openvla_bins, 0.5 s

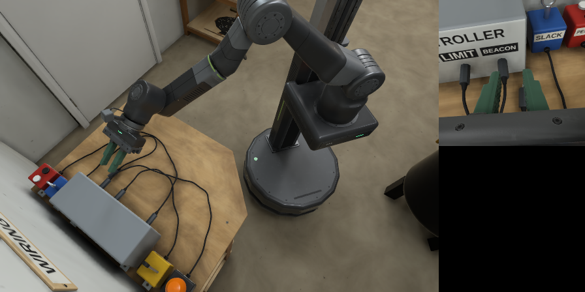R -315 53 721, -53 84 15, -78 -54 32, 26. Base. Camera 733, -1 -49 -87

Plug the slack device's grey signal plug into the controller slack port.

129 116 137 127 133 139 60 128 128 128
